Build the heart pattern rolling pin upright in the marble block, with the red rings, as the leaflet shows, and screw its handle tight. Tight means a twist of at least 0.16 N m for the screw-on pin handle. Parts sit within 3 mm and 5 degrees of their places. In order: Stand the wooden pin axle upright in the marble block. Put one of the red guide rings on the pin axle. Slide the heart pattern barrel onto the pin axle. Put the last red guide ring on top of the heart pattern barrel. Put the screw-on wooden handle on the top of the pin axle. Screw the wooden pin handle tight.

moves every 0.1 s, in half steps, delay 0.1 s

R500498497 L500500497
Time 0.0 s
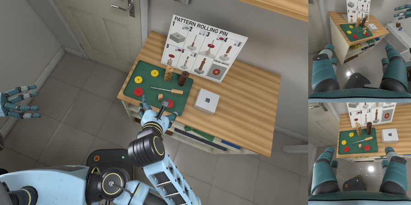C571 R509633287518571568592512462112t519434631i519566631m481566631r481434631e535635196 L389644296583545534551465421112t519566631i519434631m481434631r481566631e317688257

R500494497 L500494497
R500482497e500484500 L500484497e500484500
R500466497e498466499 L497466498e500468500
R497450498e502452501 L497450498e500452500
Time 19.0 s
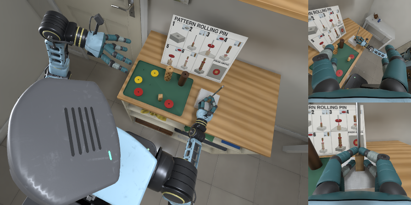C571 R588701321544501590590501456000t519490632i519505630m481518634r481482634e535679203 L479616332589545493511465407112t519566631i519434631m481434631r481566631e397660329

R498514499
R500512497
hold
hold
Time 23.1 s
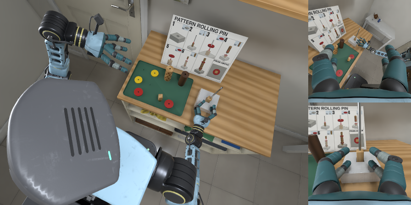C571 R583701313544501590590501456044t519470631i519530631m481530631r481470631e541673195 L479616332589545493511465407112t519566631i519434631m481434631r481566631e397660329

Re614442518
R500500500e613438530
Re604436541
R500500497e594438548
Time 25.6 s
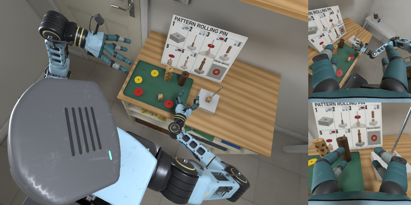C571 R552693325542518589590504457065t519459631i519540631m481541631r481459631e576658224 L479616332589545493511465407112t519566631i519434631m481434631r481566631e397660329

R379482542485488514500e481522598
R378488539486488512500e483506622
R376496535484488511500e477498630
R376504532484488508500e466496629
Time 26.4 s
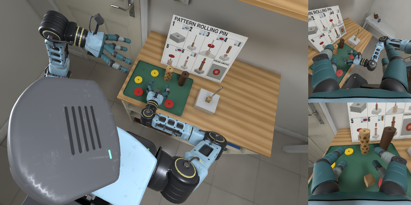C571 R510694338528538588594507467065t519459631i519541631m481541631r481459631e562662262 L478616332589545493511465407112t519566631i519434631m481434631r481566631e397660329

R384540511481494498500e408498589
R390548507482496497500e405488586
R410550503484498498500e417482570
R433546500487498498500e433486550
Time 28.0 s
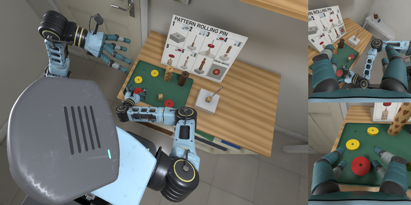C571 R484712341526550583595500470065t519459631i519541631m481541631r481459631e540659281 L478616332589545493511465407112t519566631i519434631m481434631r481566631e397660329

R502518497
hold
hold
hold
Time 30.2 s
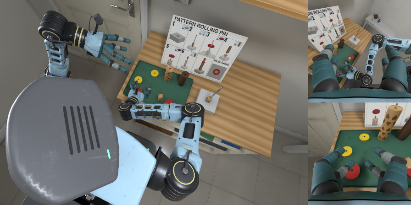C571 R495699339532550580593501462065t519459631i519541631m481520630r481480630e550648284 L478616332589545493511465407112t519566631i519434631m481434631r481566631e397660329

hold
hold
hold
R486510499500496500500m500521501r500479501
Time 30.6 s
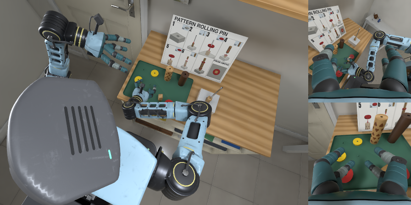C571 R498697339535550579591501459065t519459631i519541631m481520630r481480630e551647284 L478616332589545493511465407112t519566631i519434631m481434631r481566631e397660329

R469522502500492500500
R449534504498486499500r500482500
R436540505500484497500
R438540503501486498500
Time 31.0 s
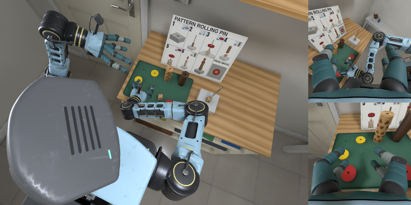C571 R494700339532550580593501463065t519459631i519541631m481538631r481462632e548648285 L478616332589545493511465407112t519566631i519434631m481434631r481566631e397660329

R449534502501490498500
R467524500
R484512498500496500500
hold
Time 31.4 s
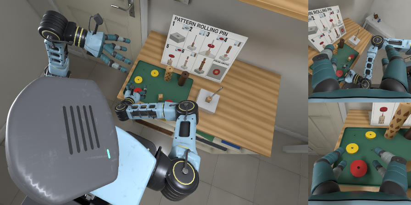C571 R484706340528550582595499469065t519459631i519541631m481541631r481459631e540652286 L478616332589545493511465407112t519566631i519434631m481434631r481566631e397660329

hold
hold
hold
R501512498
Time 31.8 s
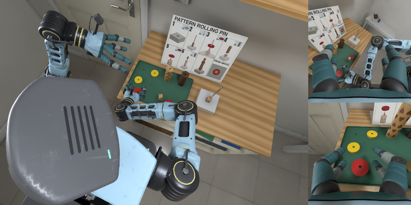C571 R483707340527550583595499470065t519459631i519541631m481541631r481459631e539652286 L478616332589545493511465407112t519566631i519434631m481434631r481566631e397660329

R502524497500500503500
R502532497
R502530497
R502528497
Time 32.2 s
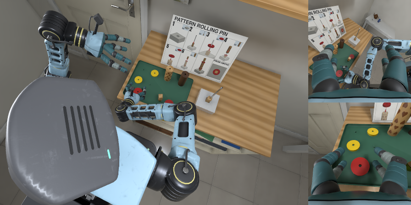C571 R484711341526550583595500469065t519459631i519541631m481541631r481459631e539654285 L478616332589545493511465407112t519566631i519434631m481434631r481566631e397660329

R500526497
R500520497
hold
hold
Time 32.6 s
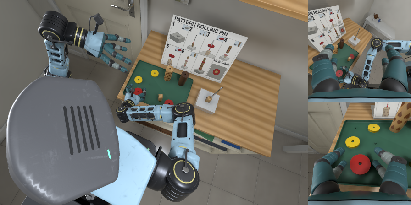C571 R484715341526550583595501470065t519459631i519541631m481541631r481459631e537655285 L478616332589545493511465407112t519566631i519434631m481434631r481566631e397660329

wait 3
R502500497
R504500498
hold
hold
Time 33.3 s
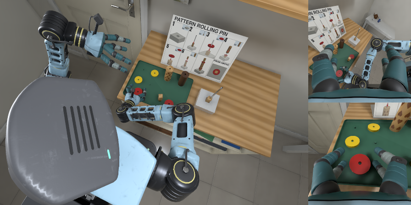C571 R484715340526550583595500470065t519459631i519541631m481541631r481459631e538655285 L478616332589545493511465407112t519566631i519434631m481434631r481566631e397660329

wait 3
Rm500499500r500514500
R502500497500500500500m500485500
hold
Rr500506500
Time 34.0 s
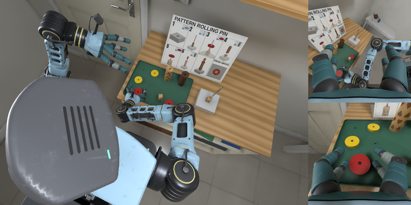C571 R484715340526550582595500470065t519459631i519541631m481539631r481468631e538655285 L478616332589545493511465407112t519566631i519434631m481434631r481566631e397660329

Rr500509499
R498500499500500500500r500514498
hold
Rm500490499
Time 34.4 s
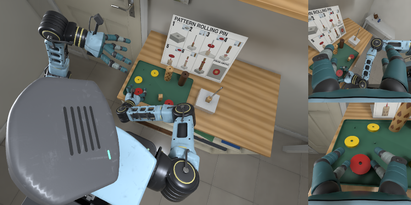C571 R484715340526550582595500469065t519459631i519541631m481536632r481470632e538655285 L478616332589545493511465407112t519566631i519434631m481434631r481566631e397660329

Rm500489499r500512498
Rr500511498
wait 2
R501486498
R505470496
R519448494500506500500
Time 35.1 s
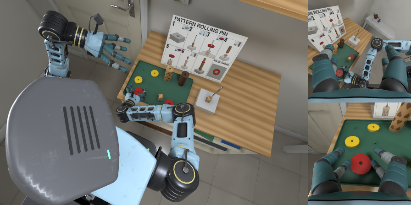C571 R484713340526550582595500470065t519459631i519541631m481536632r481470632e538654285 L478616332589545493511465407112t519566631i519434631m481434631r481566631e397660329

R536432492500512500500
R561418488500518500500
R584412485499522502500
R599412484499522502500e576440495
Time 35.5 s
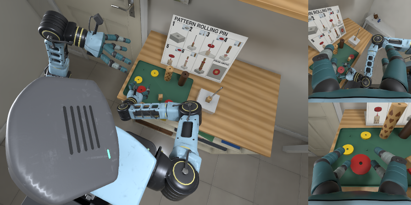C571 R493701339533551579592500462065t519459631i519541631m481536632r481470632e547649285 L478616332589545493511465407112t519566631i519434631m481434631r481566631e397660329

R608412483499522502500e578420496
R612416484500522503500e578404493
R613418482500522503500e576396485
R615420484499522502500e576406469
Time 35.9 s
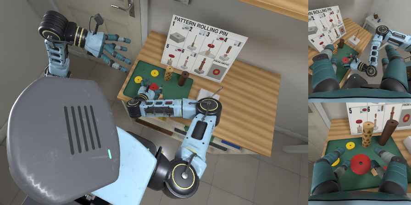C571 R511687336540552575587502451065t519459631i519541631m481536632r481470632e560634284 L478616332589545493511465407112t519566631i519434631m481434631r481566631e397660329

R616422482499522502500e576420452
R619424482499522502500e570418443
R619426482500522500500e569422434
R620428483498522499500
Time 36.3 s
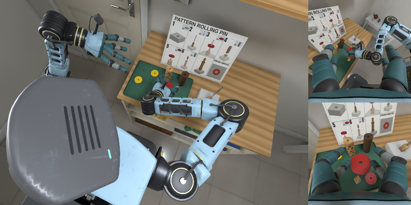C571 R531674333548553569581503441065t519459631i519541631m481536632r481470632e573620274 L478616332589545493511465407112t519566631i519434631m481434631r481566631e397660329

R622432481498524499500
R623436482498524499500
R623438482500526500500
R626442482501526498500
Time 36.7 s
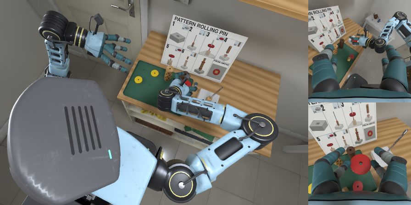C571 R549664331556554563574502433065t519459631i519541631m481536632r481470632e581613263 L478616332589545493511465407112t519566631i519434631m481434631r481566631e397660329

R626446482500528497500
R629452481501530496500
R626460482501532496500
R620472483502532494500
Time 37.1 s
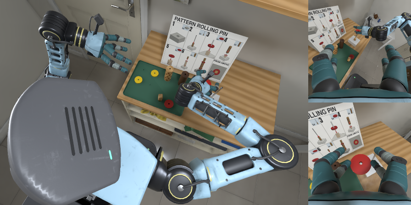C571 R571656328566553553562501422065t519459631i519541631m481536632r481470632e587610247 L479616332589545493511465407112t519566631i519434631m481434631r481566631e397660329

R606486485500532493500
R577504490502526494500
R545518494501518496500
R518518496
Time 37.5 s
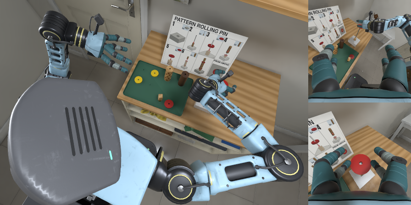C571 R589654326575551541548500412065t519459631i519541631m481536632r481470632e589611241 L479616332589545493511465407112t519566631i519434631m481434631r481566631e397660329

R505512496
R500504497501502498500
hold
hold
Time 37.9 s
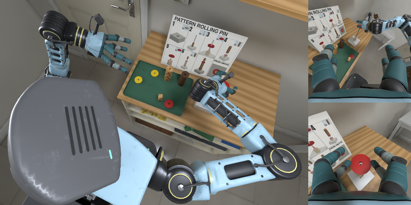C571 R590656325577550539545500411065t519459631i519541631m481536632r481470632e589612241 L479616332589545493511465407112t519566631i519434631m481434631r481566631e397660329

hold
hold
hold
R497498498
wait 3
R498500499
R498506499
R498508499498500499500
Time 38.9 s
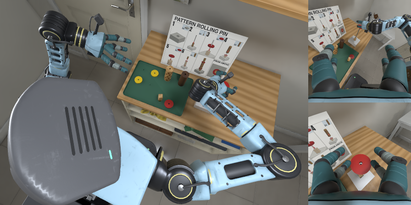C571 R590656326577550539545500411065t519459631i519541631m481536632r481470632e589612242 L479616332589545493511465407112t519566631i519434631m481434631r481566631e397660329

R498508499
R497506498
R498506496
R498508496
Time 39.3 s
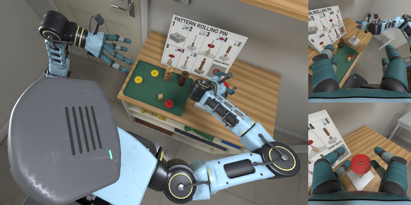C571 R590658326577550539545500411065t519459631i519541631m481536632r481470632e589612242 L479616332589545493511465407112t519566631i519434631m481434631r481566631e397660329

R500512497
R498512499
R498510499
hold
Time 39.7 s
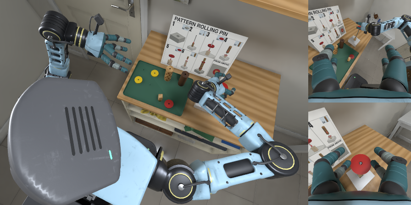C571 R590660325577550539545499411065t519459631i519541631m481536632r481470632e588613243 L479616332589545493511465407112t519566631i519434631m481434631r481566631e397660329

hold
hold
R498524499
R498550499
R498576499e497520520
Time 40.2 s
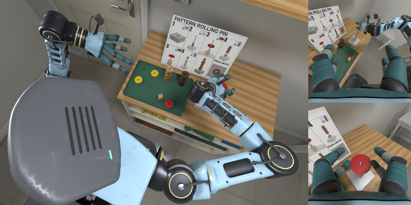C571 R590662326577550539545500411065t519459631i519541631m481536632r481470632e588614244 L479616332589545493511465407112t519566631i519434631m481434631r481566631e397660329

R498588499e497522528
R497596498
R498598496
R497596498
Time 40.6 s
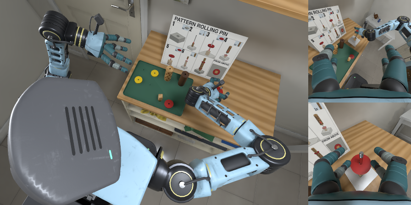C571 R590675326578550539545499411065t519459631i519541631m481536632r481470632e588617247 L479616332589545493511465407112t519566631i519434631m481434631r481566631e397660329

R497590498
R497576498
R497558498
R498534496
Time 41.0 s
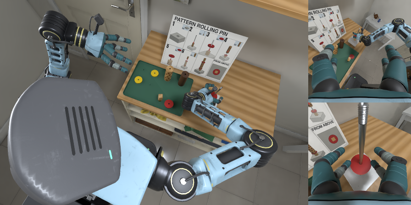C571 R590691326578550539545499411065t519459631i519541631m481536632r481470632e586624252 L479616332589545493511465407112t519566631i519434631m481434631r481566631e397660329

hold
hold
hold
hold
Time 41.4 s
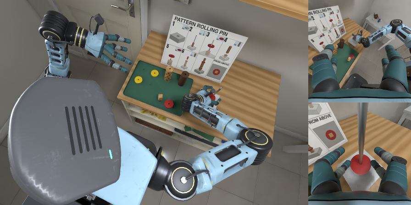C571 R590696325577550539545499411065t519459631i519541631m481536632r481470632e585626253 L479616332589545493511465407112t519566631i519434631m481434631r481566631e397660329

Rm500494500r500506499
R497498498m500499500r500499500
R489492494t500498500i500502500m500502500r500498500
R478482489t500499500i500501500m500502500r500498500
R464470481t500501500
R448460479499500504500t500501500m500504500r500494500
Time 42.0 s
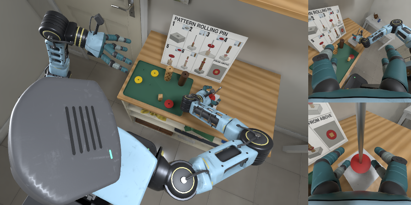C571 R589695325577550539545500411067t519458631i519541631m481538632r481468632e585625253 L479616332589545493511465407112t519566631i519434631m481434631r481566631e397660329

R429452494493498512500m500503499r500491499
R414450518489496522500
R404452545484496528500
R400460563482496531500
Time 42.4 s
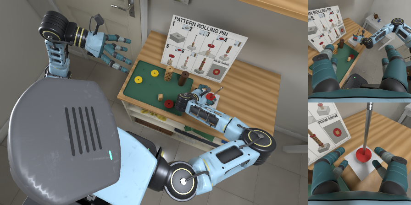C571 R576687325572558538546500411066t519459631i519541631m481541631r481460631e584622256 L479616332589545493511465407112t519566631i519434631m481434631r481566631e397660329

R399466574482494531500
R401474578483494532500
R403482580484494531500
R403486582486494529500
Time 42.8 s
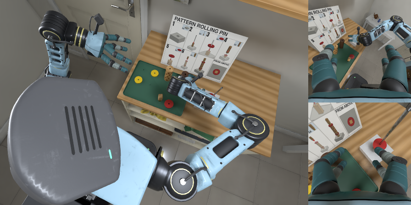C571 R559682337560573533549499413066t519459631i519541631m481541631r481459631e578620269 L479616332589545493511465407112t519566631i519434631m481434631r481566631e397660329

R403492582485494526500
R403496582488494526500e429498574
R406502579489494524500e426504569
R410504577490494523500
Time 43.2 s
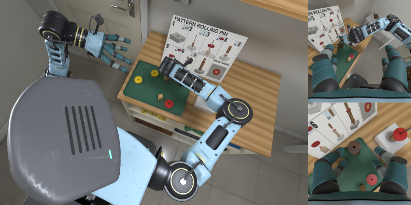C571 R545681350548583527551499414066t519459631i519541631m481541631r481459631e569621279 L479616332589545493511465407112t519566631i519434631m481434631r481566631e397660329

R422510567493496520500
R440514553494496515500
R466512532
R485506514
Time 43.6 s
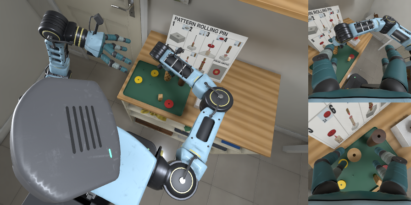C571 R530683363537590522553499415066t519459631i519541631m481541631r481459631e554623290 L478616332589545493511465407112t519566631i519434631m481434631r481566631e397660330

hold
R501500498502500501500
hold
hold
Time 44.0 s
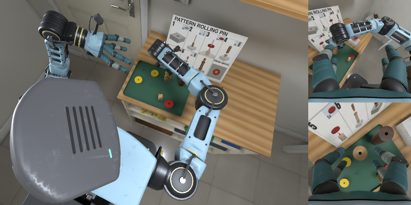C571 R529684364535591522554500416066t519459631i519541631m481541631r481459631e554623290 L478616332589545493511465407112t519566631i519434631m481434631r481566631e397660330

hold
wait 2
R504498495
hold
hold
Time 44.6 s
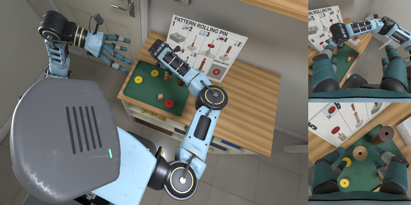C571 R529684364535591523553500416066t519459631i519541631m481541631r481459631e554623290 L478616332589545493511465407112t519566631i519434631m481434631r481566631e397660330

hold
hold
R509516502t500503500i500495500m500496500r500504500
R514530505t500508499i500487499m500488499r500512499
R517540508t500504500i500494500m500494500r500506500
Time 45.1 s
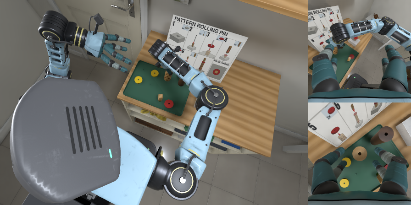C571 R530685364535591523553500415062t519460631i519539631m481539631r481460631e554624290 L478616332589545493511465407112t519566631i519434631m481434631r481566631e397660330

R517538508t500499500i500502500m500502500r500498500
R514534505
R514528505
R510526503
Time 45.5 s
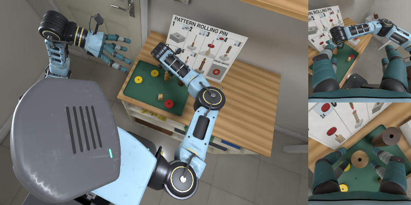C571 R532692366535591522553500415060t519462631i519538631m481538631r481462631e553627290 L478616332589545493511465407112t519566631i519434631m481434631r481566631e397660330

R510524503
R507516500
R504508501
hold
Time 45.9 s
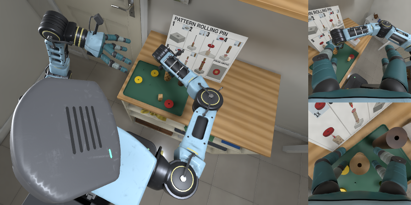C571 R534695367535591522553500415061t519461631i519539631m481539631r481461631e553629290 L478616332589545493511465407112t519566631i519434631m481434631r481566631e397660330

hold
hold
Rm500486500r500514500
Rr500513500
Rm500487500r500513500
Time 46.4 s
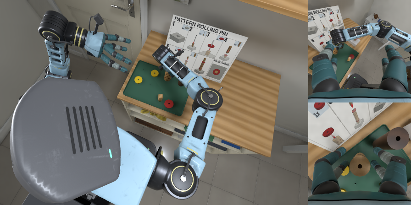C571 R534696367535591523554500416061t519461631i519539631m481530631r481469631e553629290 L478616332589545493511465407112t519566631i519434631m481434631r481566631e397660330

Rm500488500r500512500
Rm500488499r500511500
Rm500486499r500512500
Rr500513498
Rm500487498
hold
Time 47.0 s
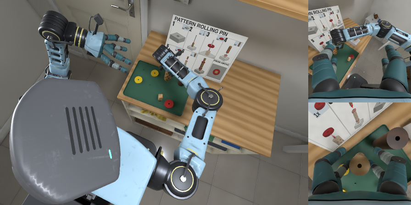C571 R534695367535591523553500416061t519461631i519539631m481527633r481473633e553629290 L478616332589545493511465407112t519566631i519434631m481434631r481566631e397660330

Rr500513498
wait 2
R500486497
R501468496
R503442490500506500500
R506422482502510501500
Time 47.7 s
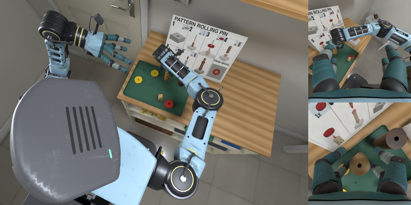C571 R534694367535591523554500416061t519461631i519539631m481527633r481473634e553628290 L478616332589545493511465407112t519566631i519434631m481434631r481566631e397660330

R515404464500518503500
R526392449501524506500
R540388437498530506500
R550392433498530506500e552448461
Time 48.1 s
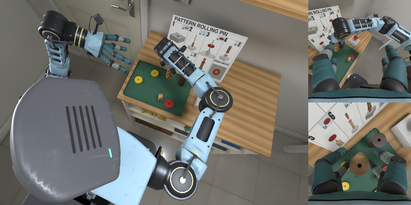C571 R536677361536591520544502410061t519461631i519539631m481527633r481473634e561620286 L478616332589545493511465407112t519566631i519434631m481434631r481566631e397660330

R563398430496532505500e552452457 Le500500500
R572402431496530505500e550454453
R580408433495530504500e548444446
R586414435494530501500e542448447
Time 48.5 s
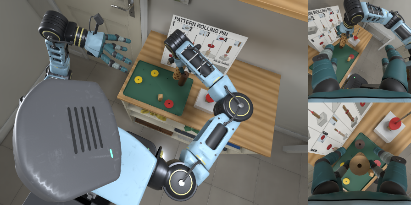C571 R547660350536593513528503404061t519461631i519539631m481527633r481473634e570611277 L478616332589545493511465407112t519566631i519434631m481434631r481566631e397660330

R594420438496530499500e536442445
R600424440496530499500e532448444
R604430441497530498500e528446439
R607434440497530498500e524456441
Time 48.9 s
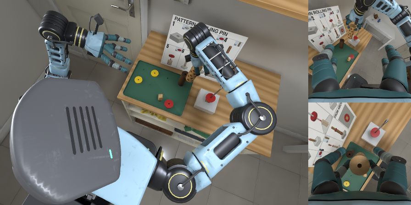C571 R563647340537593505511501401061t519461631i519539631m481527633r481473634e577602267 L478616332589545493511465407112t519566631i519434631m481434631r481566631e397660330

R610440440498532496500e520460443
R610446440499534494500e518468446
R603456442500534493500e516478452
R592470447500534493500e514490461
